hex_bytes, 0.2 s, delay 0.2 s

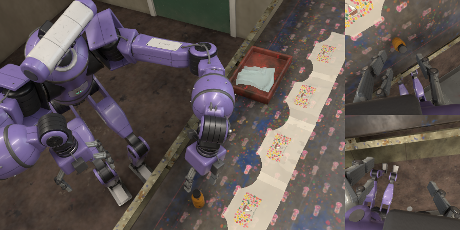R -410 865 470, 0 100 0, -79 0 -62, 128. L -79 944 465, -27 96 -10, -72 -27 -64, 70. Camera 1086, -13 78 61, 99 17 0

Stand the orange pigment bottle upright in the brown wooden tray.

8008008008008008000018068667C98E285A837746
